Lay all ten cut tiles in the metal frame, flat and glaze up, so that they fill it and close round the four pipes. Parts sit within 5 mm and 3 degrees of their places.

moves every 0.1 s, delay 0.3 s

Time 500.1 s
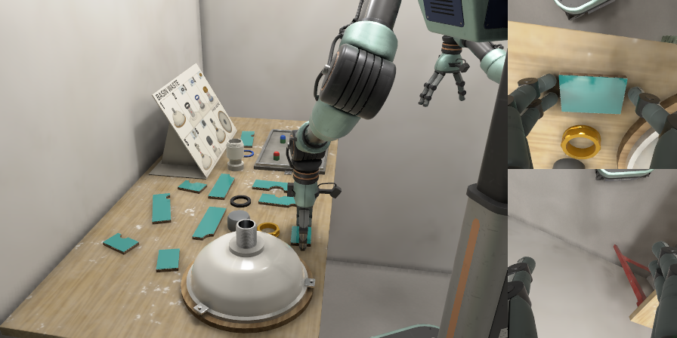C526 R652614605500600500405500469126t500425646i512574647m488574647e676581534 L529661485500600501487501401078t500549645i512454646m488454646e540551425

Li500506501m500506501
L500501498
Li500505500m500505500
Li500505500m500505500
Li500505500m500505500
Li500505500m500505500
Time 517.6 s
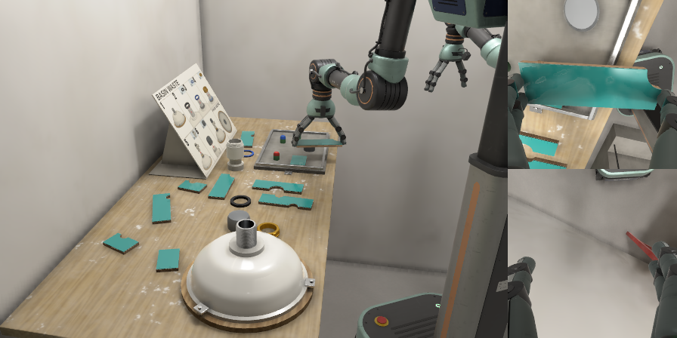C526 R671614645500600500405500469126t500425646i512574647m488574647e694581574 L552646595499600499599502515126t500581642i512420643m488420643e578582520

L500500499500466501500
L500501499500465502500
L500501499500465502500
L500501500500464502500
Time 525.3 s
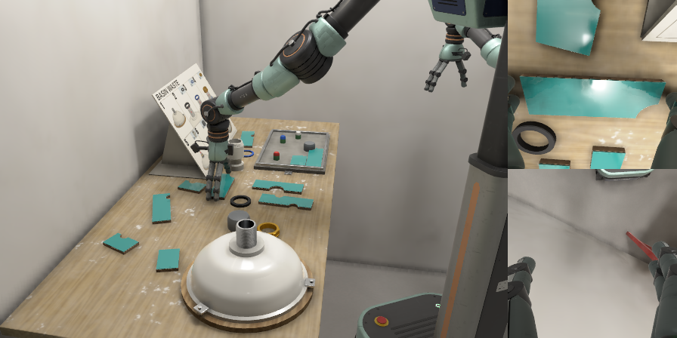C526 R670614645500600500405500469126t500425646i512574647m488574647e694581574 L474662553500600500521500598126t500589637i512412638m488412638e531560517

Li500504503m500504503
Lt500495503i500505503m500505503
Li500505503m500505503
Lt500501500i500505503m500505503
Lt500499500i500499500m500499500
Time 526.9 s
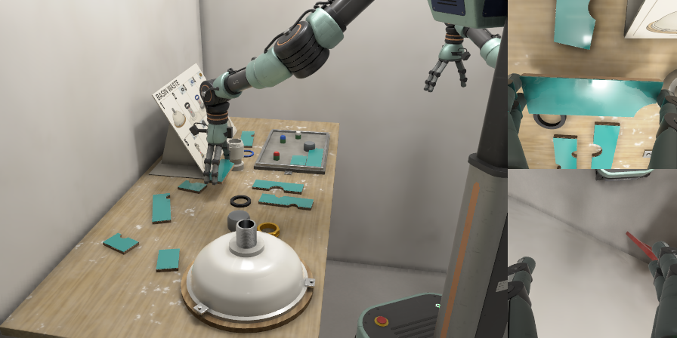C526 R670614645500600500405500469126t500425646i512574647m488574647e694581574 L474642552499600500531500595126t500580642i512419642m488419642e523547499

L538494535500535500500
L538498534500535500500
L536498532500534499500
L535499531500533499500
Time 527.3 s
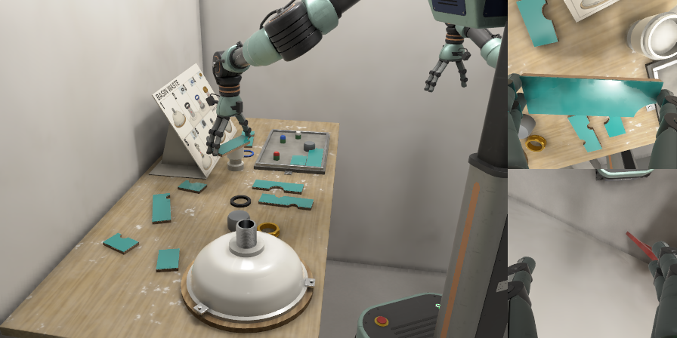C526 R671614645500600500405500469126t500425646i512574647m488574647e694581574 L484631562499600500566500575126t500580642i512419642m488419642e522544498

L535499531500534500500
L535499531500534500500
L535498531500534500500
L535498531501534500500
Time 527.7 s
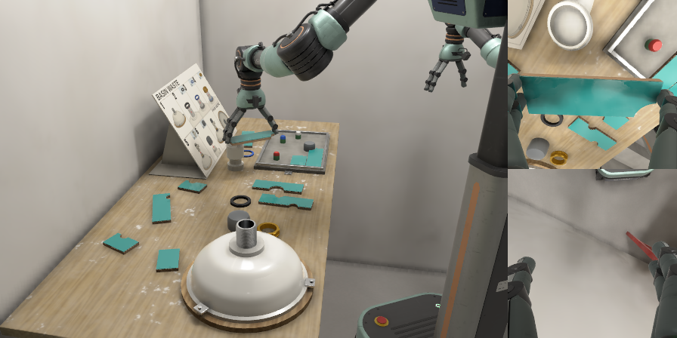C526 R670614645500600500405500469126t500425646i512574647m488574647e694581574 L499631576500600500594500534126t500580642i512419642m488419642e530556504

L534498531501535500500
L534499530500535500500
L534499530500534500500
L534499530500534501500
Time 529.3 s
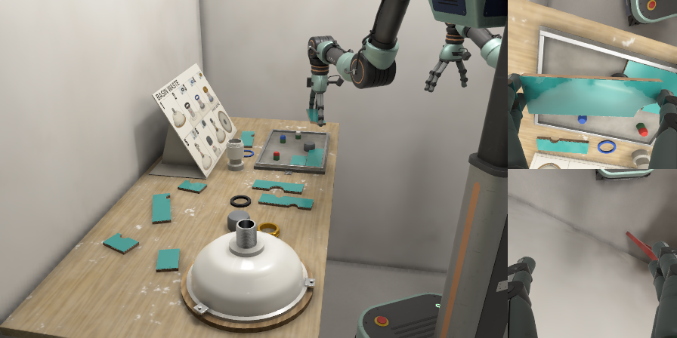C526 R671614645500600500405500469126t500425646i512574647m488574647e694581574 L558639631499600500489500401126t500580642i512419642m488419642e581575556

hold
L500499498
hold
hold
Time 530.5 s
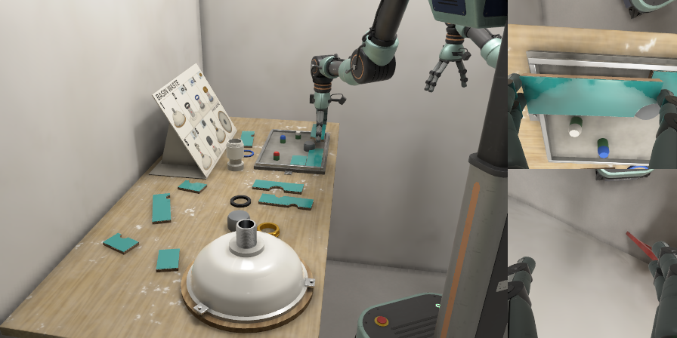C526 R671614645500600500405500469126t500425646i512574647m488574647e694581574 L559650632500600501480501402126t500580642i512419643m488419642e580574557

L500504497
L500505498
L500504499
L500503499
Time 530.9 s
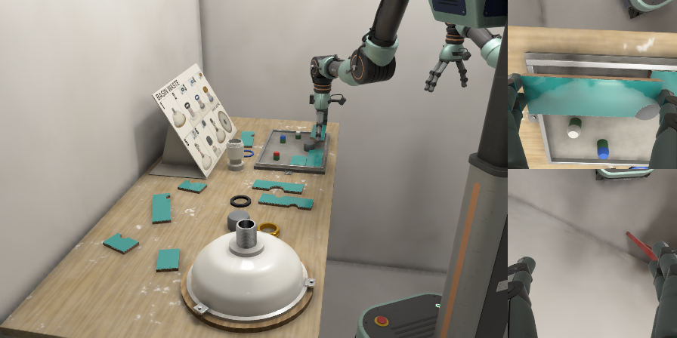C526 R671614645500600500405500469126t500425646i512574647m488574647e694581574 L558651632500600500478501402126t500581642i512419643m488419642e580574557

L501504500
L501506499
L500507499
L500505499
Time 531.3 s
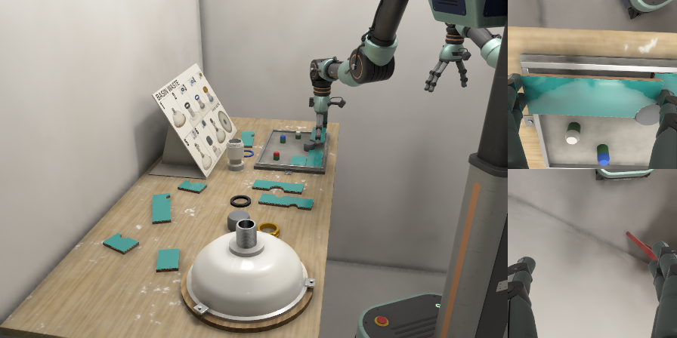C526 R671614645500600500405500469126t500425646i512574647m488574647e694581574 L559653632501600500478500402126t500581642i512419643m488419642e580574557

L500502499
L500500499
hold
hold
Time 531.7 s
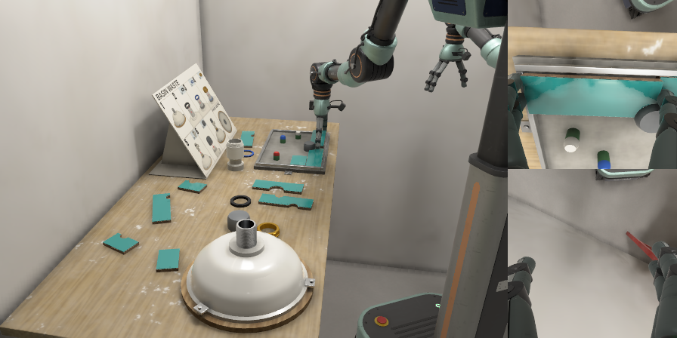C526 R671614645500600500405500469126t500425646i512574647m488574647e694581574 L559656632501600500478500402126t500581642i512419643m488419642e579574558

L500499499500500500500t500494502i500505502m500505502
Lt500501500i500500501m500500501
Lt500501499i500498499m500498499
Lt500502498i500497498m500497498
Lt500504497i500496496m500496496
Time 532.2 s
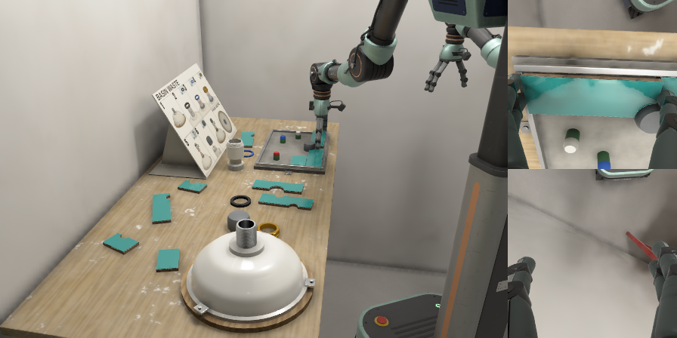C526 R671614645500600500405500469126t500425646i512574647m488574647e694581574 L559656632500600500478500402126t500582642i512418642m488419642e579573559

Lt500506497i500496497m500496497
hold
Lt500502498
L500493499
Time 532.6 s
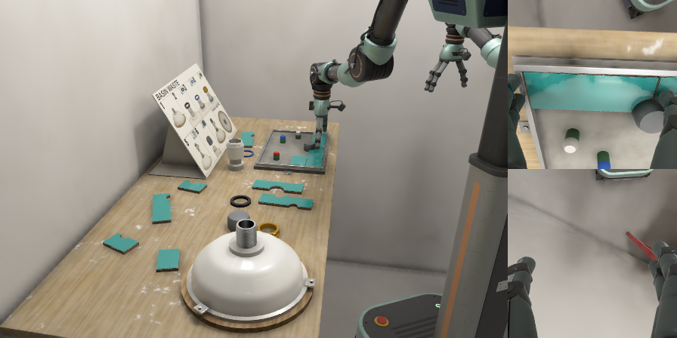C526 R671614645500600500405500469126t500425646i512574647m488574647e694581574 L559656632500600500478500402126t500584640i512416640m488416640e579573558

L500483499
L501473499
L501467499
L501472499
L500484499
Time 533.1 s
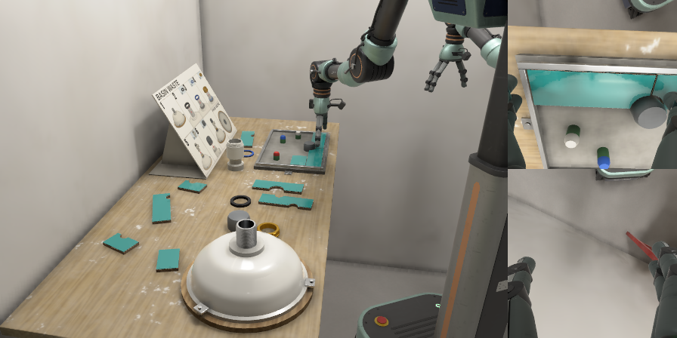C526 R671614645500600500405500469126t500425646i512574647m488574647e694581574 L558653632500600500478500402126t500587638i512414639m488414639e580574557

L500496499
hold
hold
hold
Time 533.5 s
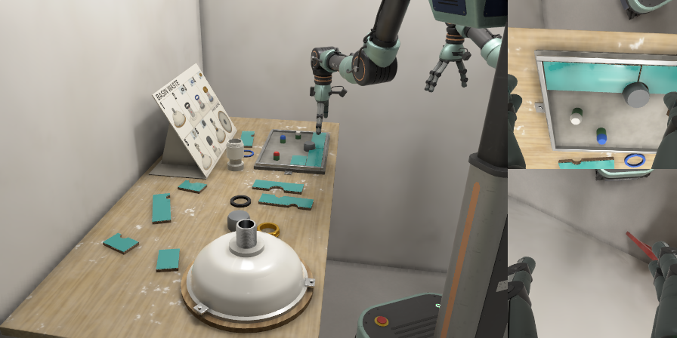C526 R671614645500600500405500469126t500425646i512574647m488574647e694581574 L559643632500600500478500402126t500587637i512414639m488414639e581575555

L493499484500493501500t500502500i500498499m500498499
L484499468500486501500
L477499453500479500500t500501499
L473499447500474500500i500499499
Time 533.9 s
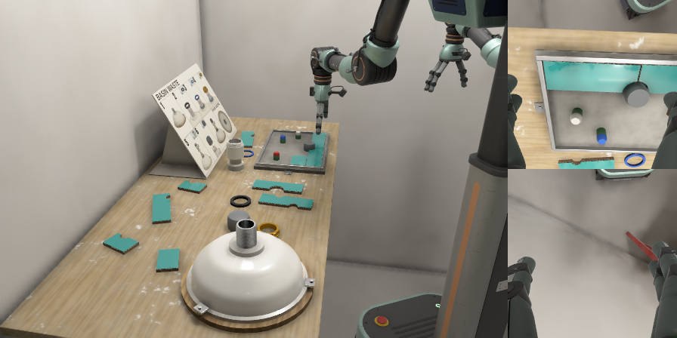C526 R671614645500600500405500469126t500425646i512574647m488574647e694581574 L559644632501600500478500402126t500587637i512414639m488414639e581575556

L472500443500471500500
L472499445500469500500
L472499445500468500500
L473499447500468500500
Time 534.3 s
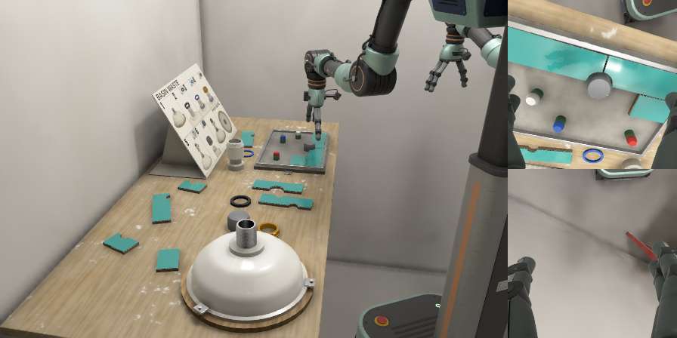C526 R671614645500600500405500469126t500425646i512574647m488574647e694581574 L549643612500600500511500401126t500589637i512412638m488413638e574581534

L474499447500469500500
L473499445500468500500
L473499445500468500500
L472499445500468500500
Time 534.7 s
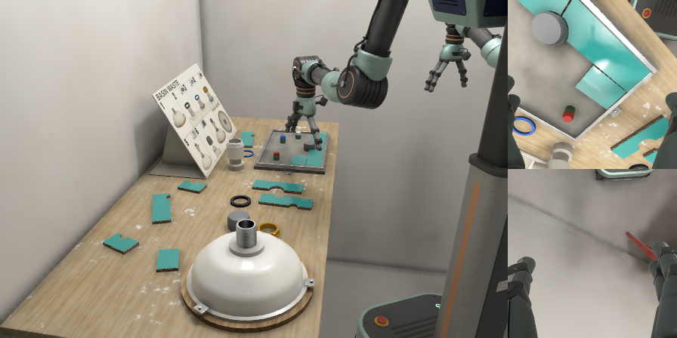C526 R671614645500600500405500469126t500425646i512574647m488574647e694581574 L539643593499600500549501413126t500589636i512412638m488413638e564579517

L472500445500470500500
L473502446500472500500
L479509456500478500500
L485516469500484500500
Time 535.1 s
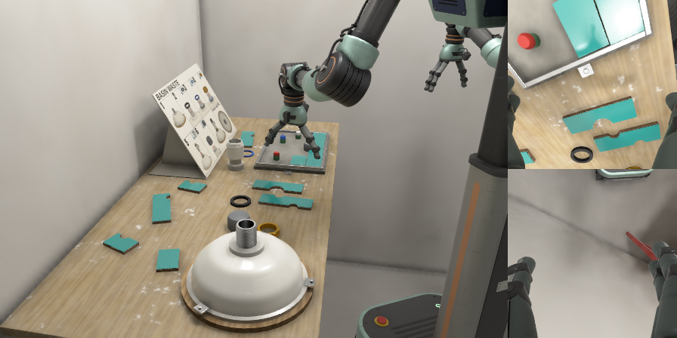C526 R671614645500600500405500469126t500425646i512574647m488574647e694581574 L527643570499600500582501443126t500589636i512412638m488412638e547567495

L492513483500491500500
hold
L501499499
hold
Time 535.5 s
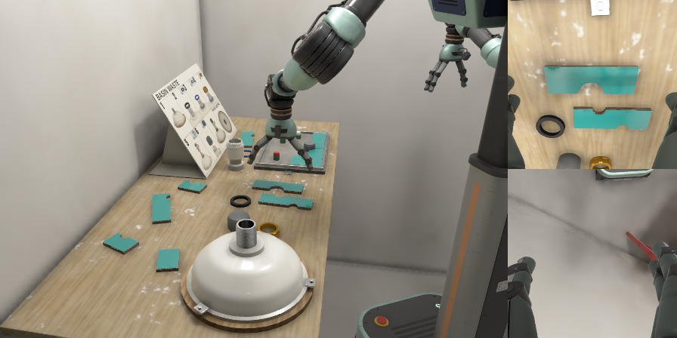C526 R670614645500600500405500469126t500425646i512574647m488574647e694581574 L517648551500600500597500474126t500589636i512412638m488412638e536551483

hold
hold
hold
L502499500
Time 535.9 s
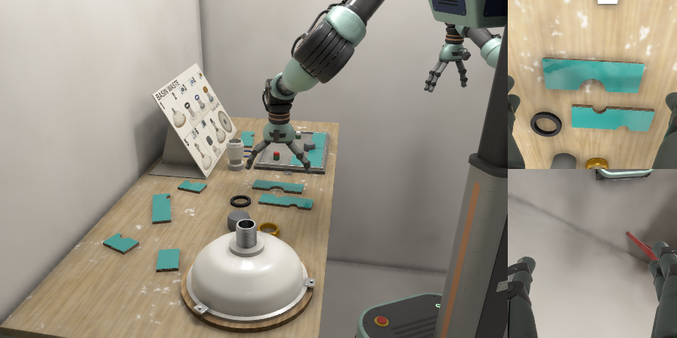C526 R671614645500600500405500469126t500425646i512574647m488574647e694581574 L517648550499600500597501475126t500589636i512412638m488412638e536551483

hold
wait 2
L500514500
L500529500500500499500
L502533500
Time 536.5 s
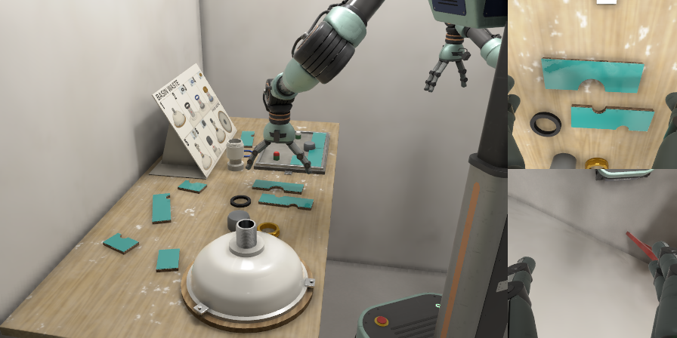C526 R670614645500600500405500469126t500425646i512574647m488574647e694581574 L517649550499600500597501475126t500589636i512412638m488412638e536551483

L502526500
L502515499
L501505499
hold
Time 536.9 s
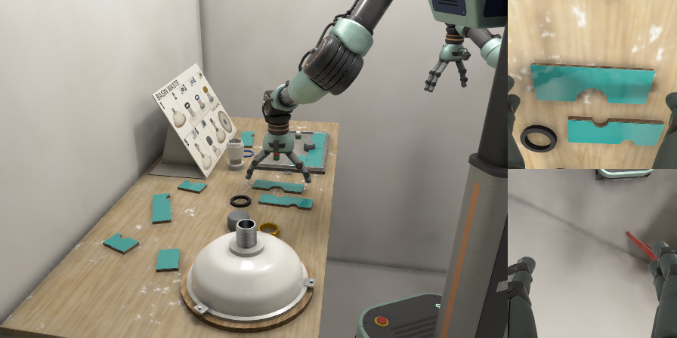C526 R670614645500600500405500469126t500425646i512574647m488574647e694581574 L517658551501600500597499475126t500589636i512412638m488412638e542559487

hold
Lt500497503i500506504m500505504
hold
Lt500496503i500506504m500506504
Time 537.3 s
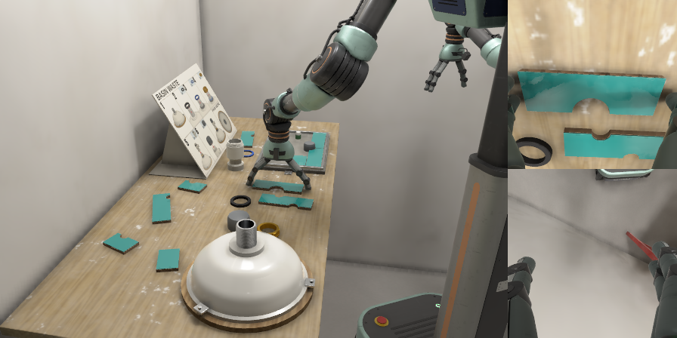C526 R670614645500600500405500469126t500425646i512574647m488574647e694581574 L517662550500600500597500475126t500589636i512412638m488412638e545562489

Lt500494504i500505503m500508504
Lt500494504i500505503m500508504
Lt500495503i500505503
Lt500499500i500501500m500501500
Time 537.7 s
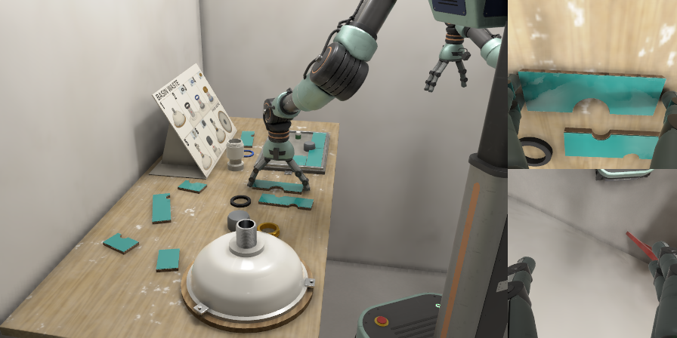C526 R671614645500600500405500469126t500425646i512574647m488574647e694581574 L517662551500600500597500475126t500585639i512417642m488417642e545562488

Lt500494503i500504502m500505502
Lt500489504i500508503m500509503
Lt500485506i500511505m500513505
L501490499500497500500
L500473499500493500500t500487505i500511504
L503458507500486500500
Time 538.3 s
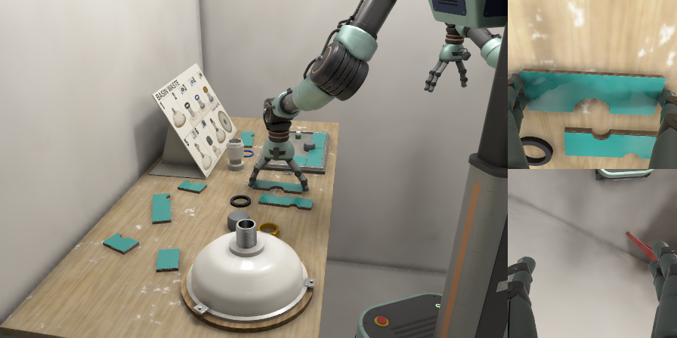C526 R671614645500600500405500469126t500425646i512574647m488574647e694581574 L517662551500600500597500475126t500581642i512419643m488420643e545562488

L508453519499477500500
L514461533499470501500
L517477545499467501500
L520492551499466501500
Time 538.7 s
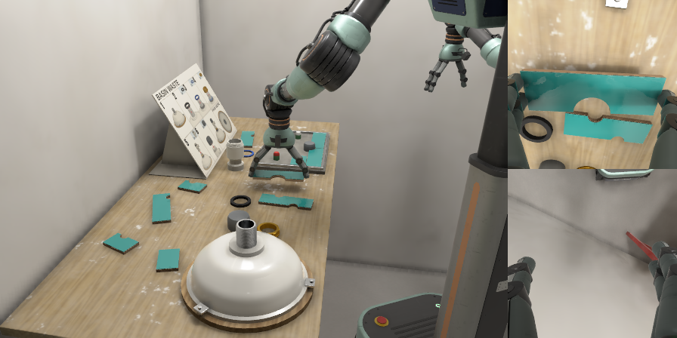C526 R670614645500600500405500469126t500425646i512574647m488574647e694581574 L518650552500600500599500489126t500581642i512420643m488420643e539556485

L520498552499466500500
L520499550500467501500
L519498548500468502500
L519498549500467502500
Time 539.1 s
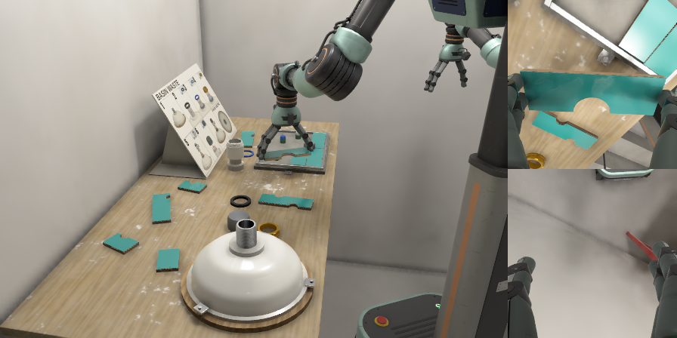C526 R670614645500600500405500469126t500425646i512574647m488574647e694581574 L524643571500600498593501535126t500581642i512420643m488420643e543564494

L519498550500467501500
L520500553500467501500
L521501555499468502500
L520507550499471502500
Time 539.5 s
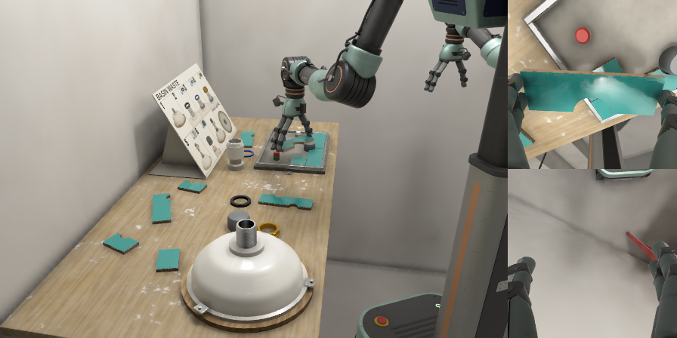C526 R671614645500600500405500469126t500425646i512574647m488574647e694581574 L533642594499600497562503578126t500581642i512420643m488420643e560578521

L515517537500477501500
L509519521501485501500
L504510508501493501500
hold
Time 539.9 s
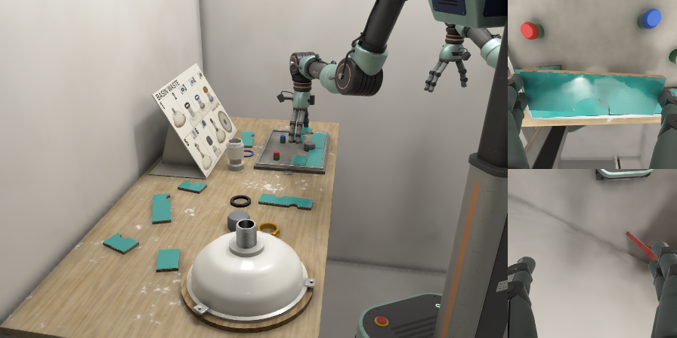C526 R671614646500600500405500469126t500425646i512574647m488574647e694581574 L540645613499600495529505595126t500581642i512420643m488420643e567578539

L500499498
hold
L500501499
L500504498500501501500
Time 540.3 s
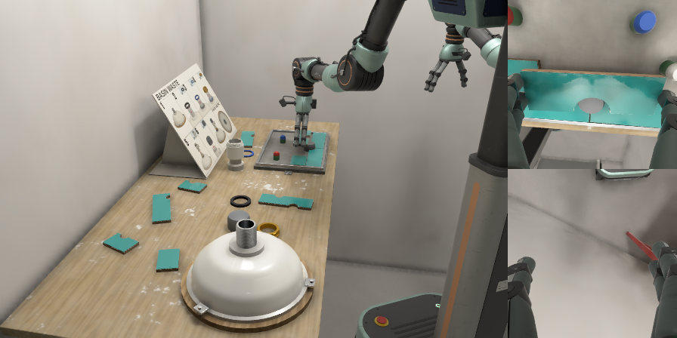C526 R671614645500600500405500469126t500425646i512574647m488574647e694581574 L541649617498600496520505598126t500581642i512420643m488420643e570577546

L500508498
L501512498
L501512499
L501509499
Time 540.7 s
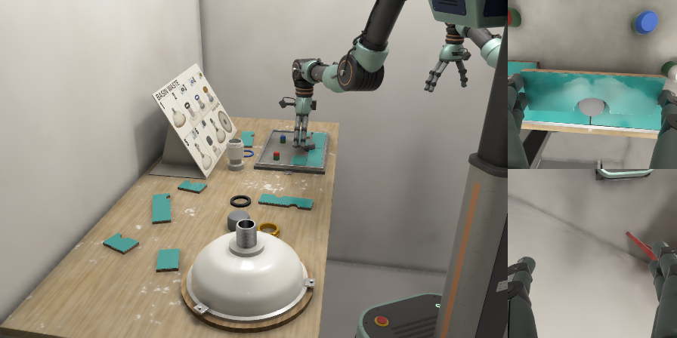C526 R671614645500600500405500469126t500425646i512574647m488574647e694581574 L541651617498600495521505598126t500581642i512420643m488420643e570577546

L500507500
L500506500
L500504499
L501501499
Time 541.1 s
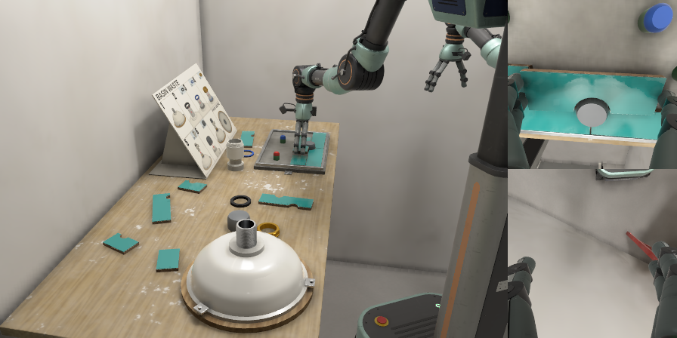C526 R671614645500600500405500469126t500425646i512574647m488574647e694581574 L541656616498600495521505598126t500581642i512420643m488420643e570577547

hold
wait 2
L501499500500499500500
hold
hold
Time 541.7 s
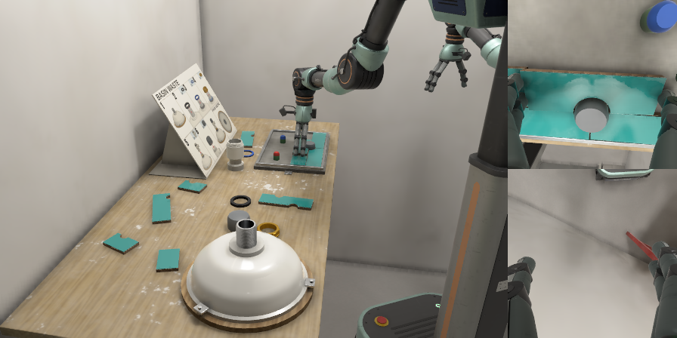C526 R671614645500600500405500469126t500425646i512574647m488574647e694581574 L541658616497600495521505598126t500581642i512420643m488420643e570576548

hold
Lt500493503i500504502m500506503
Lt500499500i500500501m500500501
Lt500502499i500499499m500499499
Lt500503498i500498498m500498498
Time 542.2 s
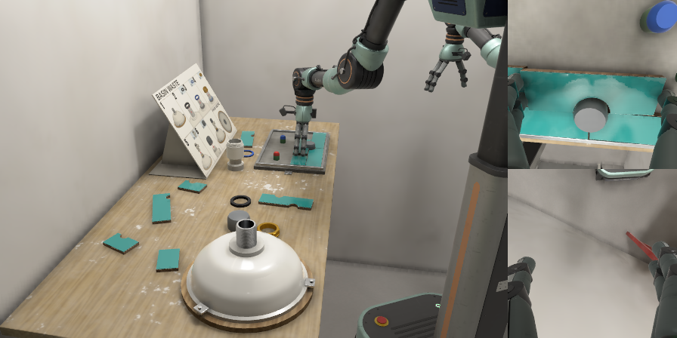C526 R671614645500600500405500469126t500425646i512574647m488574647e694581574 L541658617498600495520505598126t500581642i512420643m488420643e570576548

Lt500504497i500496497m500496497
Lt500504497m500496497
Lt500503498i500497498m500497498
Lm500498498
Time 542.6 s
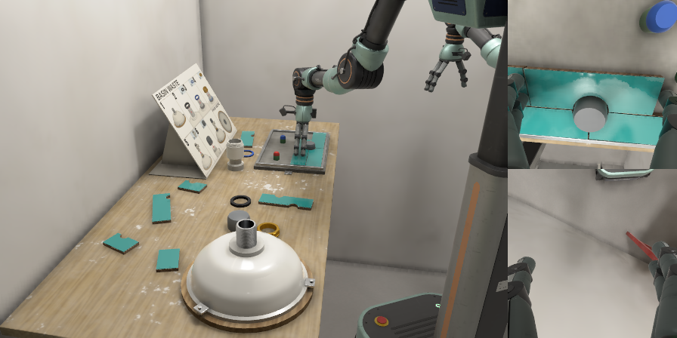C526 R671614645500600500405500469126t500425646i512574647m488574647e694581574 L541658617497600495520505598126t500584640i512419642m488418642e570576548

L500491495i500498499m500498499
L499476488500501500500
L497467478500508500500
L495469469500521499500
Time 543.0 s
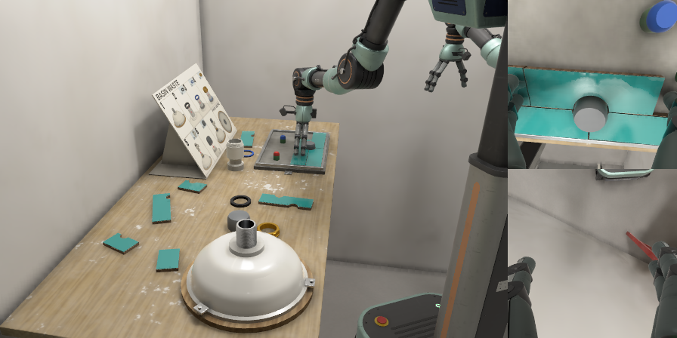C526 R671614645500600500405500469126t500425646i512574647m488574647e694581574 L541658617498600495520505598126t500587638i512415640m488415640e570576548

L494476463499530498500
L494482462499533498500
L494485463499533498500
L494486464500533498500
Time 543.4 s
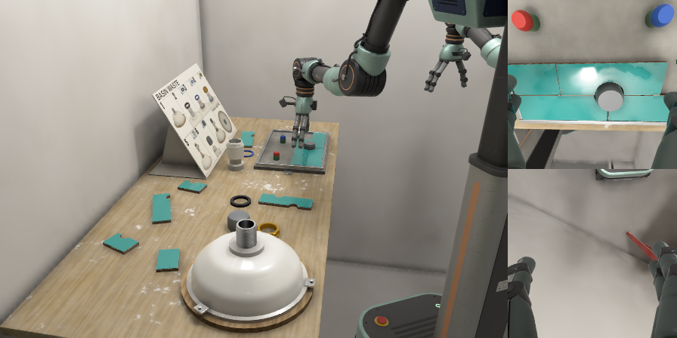C526 R671614645500600500405500469126t500425646i512574647m488574647e694581574 L540646607497600496538505592126t500587638i512414639m488413639e568580533

L494487466500533498500
L492488466500533498500
L489489468499532499500
L486490470499533499500
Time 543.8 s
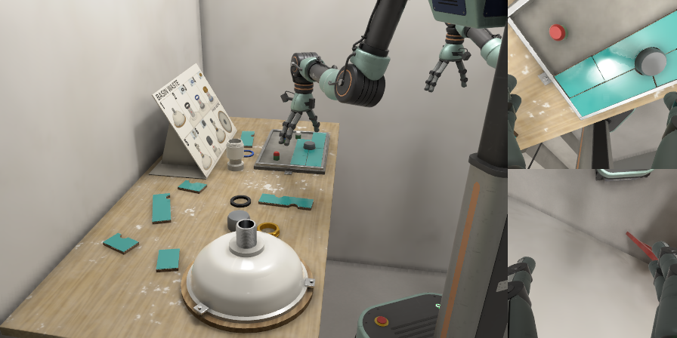C526 R671614645500600500405500469126t500425646i512574647m488574647e694581574 L537640592498600497576504564126t500587638i512414639m488413639e562578516

L482492472500533499500
L479494475500533498500
L477495478500533498500
L475497480500532499500
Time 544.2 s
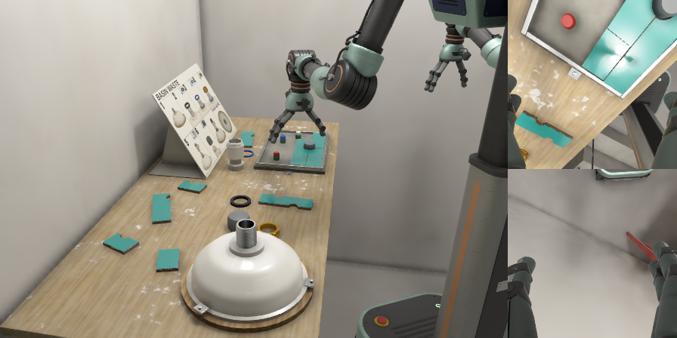C526 R671614645500600500405500469126t500425646i512574647m488574647e694581574 L532636579498600497597503522126t500587638i512414639m488413639e550571502

L473498482500532499500
L472498484500532499500
L472498484500533499500
L471499484500534500500
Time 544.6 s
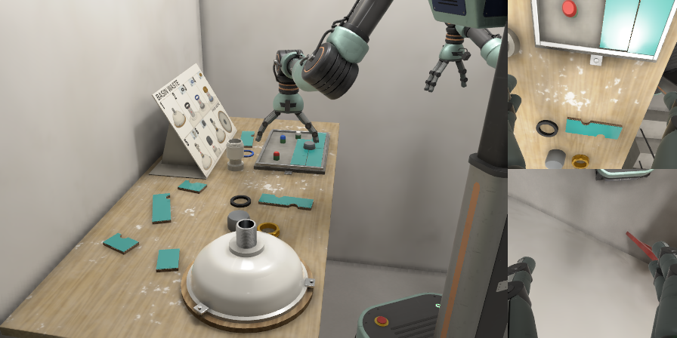C526 R670614645500600500405500469126t500425646i512574647m488574647e694581574 L523634571499600498598501481126t500587638i512414639m488413639e540562496

L471499484500533500500
L471499484501533499500
L470499483501533499500
L469499483500533500500
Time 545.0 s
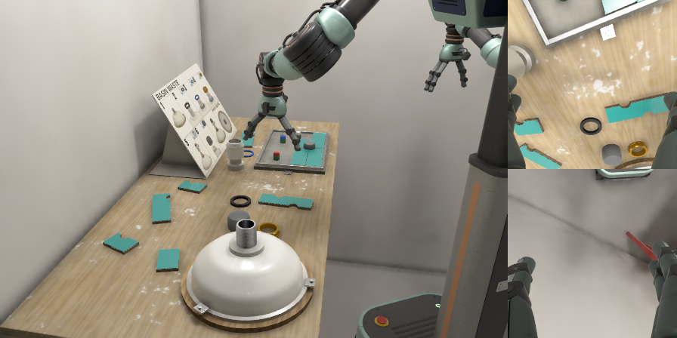C526 R670614645500600500405500469126t500425646i512574647m488574647e694581574 L511634565499600498579500439126t500587638i512414639m488413639e530551492

L469498482500533500500
L468498482500533500500
L466501481501533500500
L465505481501533500500
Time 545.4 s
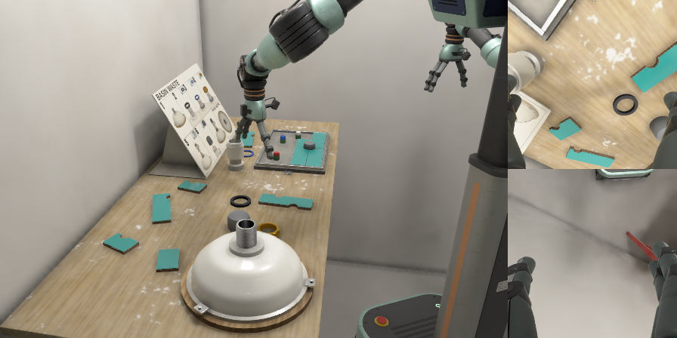C526 R670614645500600500405500469126t500425646i512574647m488574647e694581574 L498634559499600499543500410126t500587638i512414639m488413639e523541491

L467515482500528500500
L473529485500519501500
L485530491500509500500
L495517496500504500500
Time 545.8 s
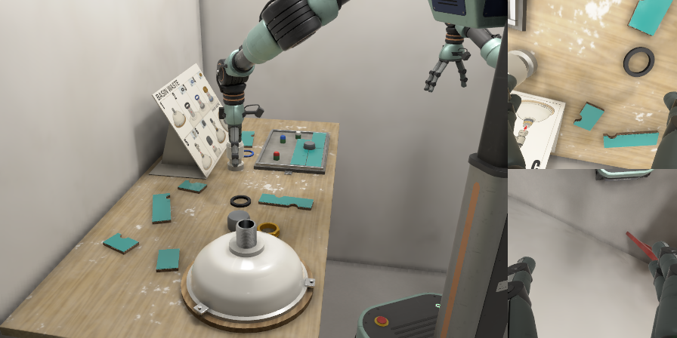C526 R670614645500600500405500469126t500425646i512574647m488574647e694581574 L482636550500600500492500400126t500587638i512414639m488413639e521539493

hold
hold
hold
hold
